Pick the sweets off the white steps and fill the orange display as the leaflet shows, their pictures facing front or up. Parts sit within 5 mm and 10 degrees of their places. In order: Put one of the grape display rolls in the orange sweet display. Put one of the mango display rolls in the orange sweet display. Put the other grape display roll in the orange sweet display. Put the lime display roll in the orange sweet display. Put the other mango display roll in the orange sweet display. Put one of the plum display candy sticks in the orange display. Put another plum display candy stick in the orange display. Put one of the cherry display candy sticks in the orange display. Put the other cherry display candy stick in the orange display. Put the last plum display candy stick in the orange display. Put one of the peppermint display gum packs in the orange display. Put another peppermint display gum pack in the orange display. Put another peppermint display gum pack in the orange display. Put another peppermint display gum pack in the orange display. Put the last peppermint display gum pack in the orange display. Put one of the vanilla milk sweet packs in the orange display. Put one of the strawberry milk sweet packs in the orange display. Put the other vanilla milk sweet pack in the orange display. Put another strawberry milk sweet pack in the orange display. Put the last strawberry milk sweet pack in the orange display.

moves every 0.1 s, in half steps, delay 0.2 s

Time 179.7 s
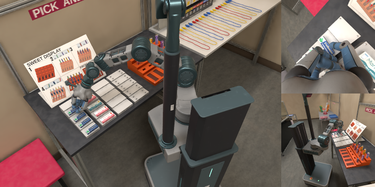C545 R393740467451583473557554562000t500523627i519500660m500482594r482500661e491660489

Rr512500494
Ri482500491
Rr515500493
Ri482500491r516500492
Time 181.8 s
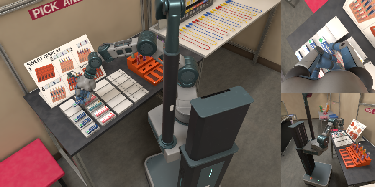C545 R403729476455586477551546573000t500523627i517500659m500482594r481500660e500653491

R589494574529472492500
R590494572529472492500
R589496574527470491500
R588496576527470491500
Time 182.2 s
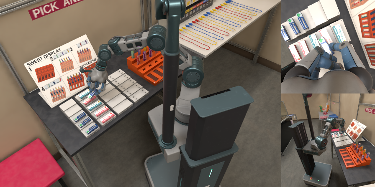C545 R421728492462592487536527589000t500523627i517500659m500482594r481500660e513647493

R588494576529472492500
R589494574529472492500
R590494572529472492500
R589496574529472492500
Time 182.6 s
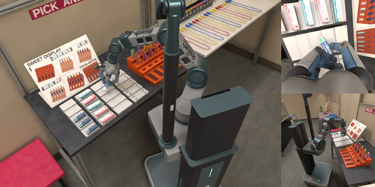C545 R439727508468595498517508598000t500523627i517500659m500482594r481500660e526642494

R589494574529472492500
R589494574529472492500
R588494576529472492500e557490486
R588496576529472492500
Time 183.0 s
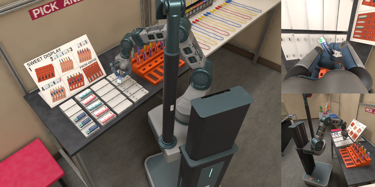C545 R458726523471595511496487599000t500523627i517500659m500482594r481500660e539638492

R589496574529472492500
R589496574526472493500
R589496574526472493500
R590494572528472494500
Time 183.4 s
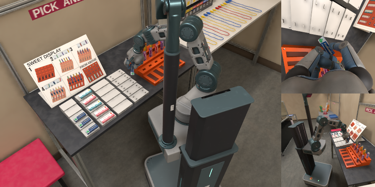C545 R476725539472593525476468591000t500523627i517500659m500482594r481500660e551635490

R590494572529472492500
R589496574529472492500
R589496574528472494500
R589496574528472494500
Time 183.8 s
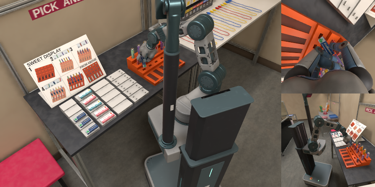C545 R494724555470588537456453577000t500523627i517500659m500482594r481500660e561633488

R590496572528474494500
R580500569526474493500e538512508
R567506559521478496500
R540516540514486497500
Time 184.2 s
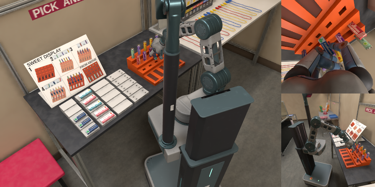C545 R512723571465581547441442556000t500523627i517500659m500482594r481500660e570634488

R513524522
R499520508
R499512504
R500504500
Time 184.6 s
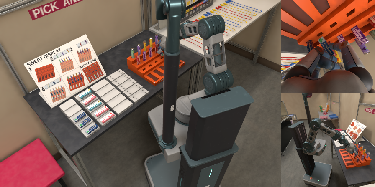C545 R522726580462577552434438542000t500523627i517500659m500482594r481500660e573636492

hold
hold
hold
hold
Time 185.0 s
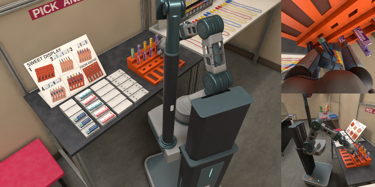C545 R521728580462576552434438542000t500523627i517500659m500482594r481500660e573637493

R501506498500498500500
R501510496
R501512496
R499510497
R496506499
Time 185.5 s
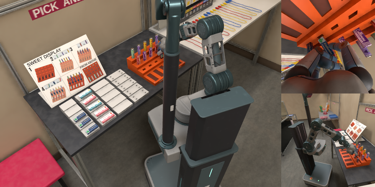C545 R521729580461576552434438542000t500523627i517500659m500482594r481500660e572637493

R496502500
R496502500502500505500
R500502500504500512500
R510508496508502523500
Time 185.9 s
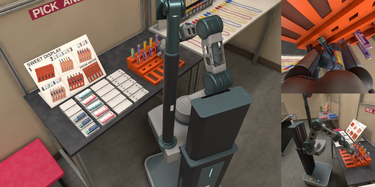C545 R521730580461576552434438542000t500523627i517500659m500482594r481500660e572638494

R518512492511504532500
R522516489512502539500
R521516491511500537500
R515520495507500525500
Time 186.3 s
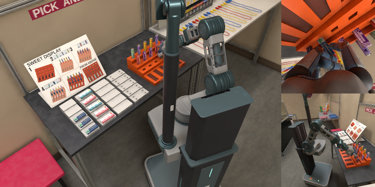C545 R522731579452567556444427539000t500523627i517500659m500482594r481500660e575639494

R507522499
R502516501
hold
hold
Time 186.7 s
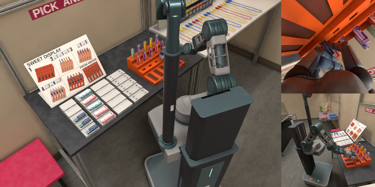C545 R525735578441555560458416535000t500523627i517500659m500482594r481500660e580644499

hold
Ri508500499r492500499
hold
Rr492500499
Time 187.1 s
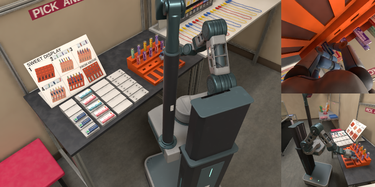C545 R525736578441555559458416535000t500523627i517500659m500482594r480500660e580645499

Ri507500500r496500498
Ri502500500r502500498
Rr504500498
Ri499500500r504500500
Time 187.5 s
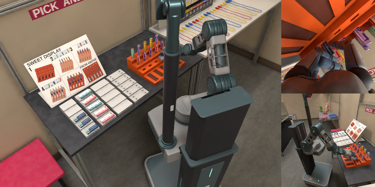C545 R525736578441555559458416535000t500523627i525500658m500482594r473500658e580645499

Ri499500500r503500500
hold
hold
R512488485497502501500
R516478470496504500500
